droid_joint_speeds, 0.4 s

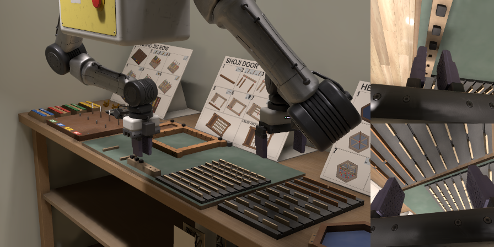R joints 14 47 -51 128 39 -95 -15, 304 -220 153, 0 0 -100, -96 26 0, 94. L joints 8 49 -76 128 18 -82 -12, 162 189 69, 0 0 -100, 100 0 0, 19. Torso joints 625. Base. Camera -652 -1125 581, 57 78 -27, 80 -59 -1

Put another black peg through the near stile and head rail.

[0.00, 0.00, 0.00, 0.00, 0.00, 0.00, 0.00, 0.00, -0.02, -0.04, -0.02, -0.15, -0.04, 0.11, -0.02, 0.79, 0.000, 0.000, 0.000, 0.000]
